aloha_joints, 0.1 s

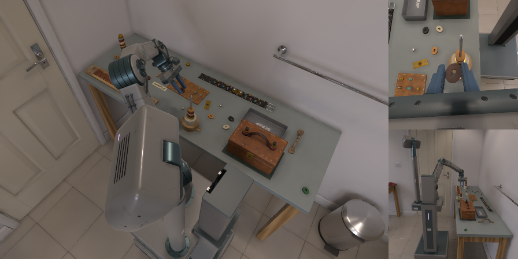R joints 15 38 -40 93 -10 76 -56, 319 -388 232, -61 -9 -78, -13 99 -1, 28. Torso joints 528. Base. Camera -203 275 1118, 31 -47 -82, -81 -59 3
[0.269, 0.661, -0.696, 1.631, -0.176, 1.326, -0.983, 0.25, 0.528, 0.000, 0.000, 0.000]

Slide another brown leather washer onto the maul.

[0.240, 0.529, -0.723, 1.751, -0.299, 1.254, -1.072, 0.16, 0.528, 0.000, 0.000, -0.001]
